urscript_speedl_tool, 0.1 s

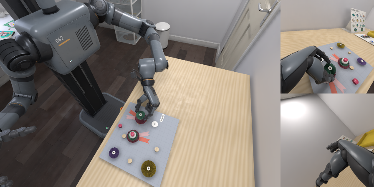R -316 316 73, 100 3 7, 7 -27 -96, 96, tips 17 -13 122, 29 106 124, 6 107 125, -18 107 121. L -17 549 280, -49 73 -47, -76 -11 64, 25, tips 16 -14 124, 25 -68 125, 6 -44 67, -13 -41 60. Camera 602, -4 81 59, 100 5 0

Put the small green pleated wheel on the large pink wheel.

speedl(in_tool([0.000, 0.000, 0.000, 0.00, 0.00, 0.00]), a=5) # right
rq_move(0) # right
set_thumb([0.000, 0.000, 0.000]) # right
set_index([0.000, 0.000, 0.000]) # right
set_middle([0.000, 0.000, 0.000]) # right
set_ring([0.000, 0.000, 0.000]) # right
speedl(in_tool([-0.015, -0.001, 0.017, 0.00, 0.00, 0.00]), a=5) # left
rq_move(228) # left
set_thumb([0.000, 0.000, 0.000]) # left
set_index([0.000, 0.000, 0.000]) # left
set_middle([0.000, 0.000, 0.000]) # left
set_ring([0.000, 0.000, 0.000]) # left
